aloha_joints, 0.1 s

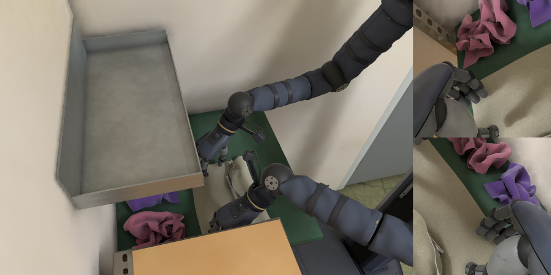R joints 10 16 -9 86 25 -57 -14, 545 -231 29, 0 0 -100, 95 32 0, 40, tips 15 19 125, 21 74 126, 4 74 126, -13 75 121, -28 77 109. L joints 36 1 -64 66 -1 -67 69, 562 -35 29, 0 0 -100, -100 -10 0, 40, tips 15 -19 125, 21 -74 125, 4 -74 125, -12 -75 122, -28 -77 109. Torso joints 916. Camera 713 286 818, -18 -62 -76, -96 28 -1
[0.634, 0.023, -1.125, 1.150, -0.021, -1.177, 1.212, 0.42, 0.015, -0.019, 0.125, 0.021, -0.074, 0.125, 0.004, -0.074, 0.125, -0.012, -0.075, 0.122, -0.028, -0.077, 0.109, 0.167, 0.275, -0.150, 1.501, 0.441, -1.000, -0.238, 0.41, 0.015, 0.019, 0.125, 0.021, 0.074, 0.126, 0.004, 0.074, 0.126, -0.013, 0.075, 0.121, -0.028, 0.077, 0.109, 0.916]

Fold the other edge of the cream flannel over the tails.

[0.664, -0.015, -1.124, 1.078, -0.019, -1.172, 1.240, 0.42, 0.015, -0.019, 0.125, 0.021, -0.074, 0.125, 0.004, -0.074, 0.125, -0.012, -0.075, 0.122, -0.027, -0.077, 0.109, 0.205, 0.270, -0.155, 1.458, 0.446, -0.995, -0.246, 0.42, 0.015, 0.019, 0.125, 0.021, 0.074, 0.126, 0.004, 0.075, 0.125, -0.012, 0.075, 0.121, -0.028, 0.077, 0.109, 0.917]
